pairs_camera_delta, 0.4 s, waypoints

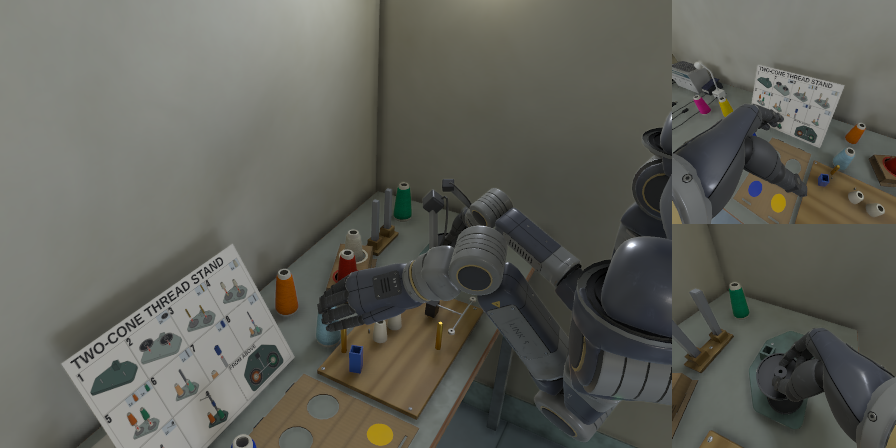R 280 34 1409, -43 62 66, 49 -46 74, 7, tips 15 31 124, 15 62 125, 7 44 64, -10 42 57, -22 41 52. L 40 118 897, -13 37 92, 98 -8 17, 96, tips 15 12 123, 21 -106 124, 4 -106 125, -13 -107 122, -28 -104 102. Base. Camera 865, -2 -85 -53

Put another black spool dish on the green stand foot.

R: position x=+58 y=-27 z=+62 rotation rx=+0.6 ry=+11.1 rz=+7.0 grip=-7 thumb thumb_x=+2 thumb_y=+9 thumb_z=-2 index index_x=+1 index_y=-8 index_z=-2 middle middle_x=+0 middle_y=+1 middle_z=-1 ring ring_x=+0 ring_y=+0 ring_z=+0 little little_x=+0 little_y=+0 little_z=+0 | L: position x=+0 y=+0 z=+0 rotation rx=+0.0 ry=+0.0 rz=+0.0 | base forward=+0 left=+0 turn_left=+0.0
